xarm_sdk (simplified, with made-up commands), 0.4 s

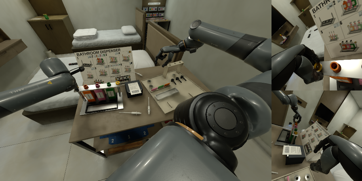R 431 -501 242, 16 30 -94, 82 48 29, 19, tips 17 22 124, 26 72 125, 6 44 75, -13 40 67. L 652 6 159, -1 -1 -100, -100 -7 1, 32, tips 17 -23 123, 26 -71 125, 6 -71 125, -13 -40 67. Base. Head -38 48. Camera 112 -49 564, 53 -41 -74, -62 -79 0
right.set_servo_cartesian([431.4, -501.2, 242.3, 162.6, -9.6, 123.5])
right.set_gripper_position(171)
right.move_thumb(16.5, 21.8, 123.9)
right.move_index(25.7, 71.5, 125.3)
right.move_middle(5.6, 43.6, 75.0)
right.move_ring(-13.1, 40.2, 66.6)
left.set_servo_cartesian([651.7, 5.6, 158.5, 179.2, -0.4, -86.0])
left.set_gripper_position(284)
left.move_thumb(16.9, -22.6, 123.3)
left.move_index(25.7, -71.3, 125.2)
left.move_middle(5.6, -71.1, 124.8)
left.move_ring(-13.1, -40.0, 66.6)
base.move(0.0, 0.0, 0.0)
head.move(-38.0, 48.0)

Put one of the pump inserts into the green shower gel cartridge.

right.set_servo_cartesian([431.8, -501.4, 242.1, 162.6, -9.7, 123.4])
right.move_thumb(16.4, 21.8, 124.0)
right.move_index(25.9, 71.6, 125.3)
right.move_middle(5.6, 44.2, 74.3)
right.move_ring(-13.3, 40.2, 66.7)
left.set_servo_cartesian([653.5, 4.2, 159.0, 179.7, 0.5, -38.5])
left.set_gripper_position(286)
left.move_thumb(17.0, -22.4, 123.4)
left.move_index(25.3, -70.6, 125.2)
left.move_middle(5.6, -71.2, 124.7)
left.move_ring(-13.1, -40.0, 66.7)
